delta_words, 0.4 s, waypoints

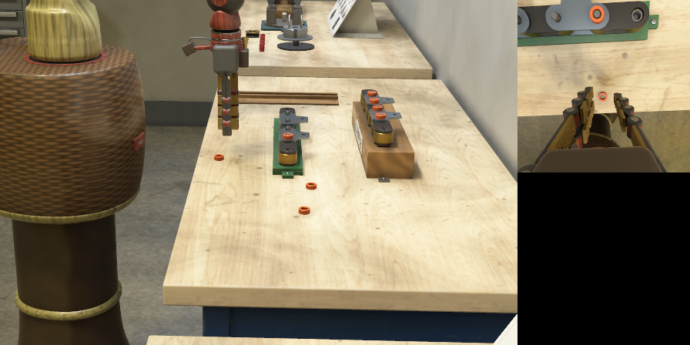R -61 538 1805, 2 100 1, -3 1 -100, 35. Base. Camera 623, 0 34 94, 100 -1 0

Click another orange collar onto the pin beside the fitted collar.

R left 21 down 42 tipleft 1 B500500500
